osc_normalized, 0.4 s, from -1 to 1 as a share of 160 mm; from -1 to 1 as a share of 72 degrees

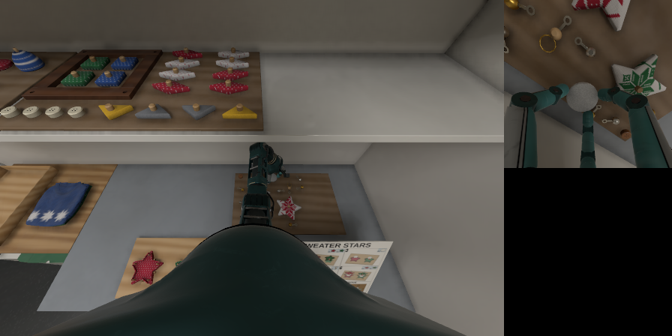R 571 -96 63, -2 0 -100, -19 98 0, 47, tips 0 -43 152, 23 13 152, -23 13 152. Base. Camera 101 0 832, 56 0 -83, 1 -100 0

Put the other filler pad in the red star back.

[0.007, 0.564, 0.047, -0.014, 0.002, 0.117, 0.41, 0.000, 0.000, 0.000, 0.000, 0.000, 0.000, 0.000, 0.000, 0.000, 0.000, 0.000, 0.000]
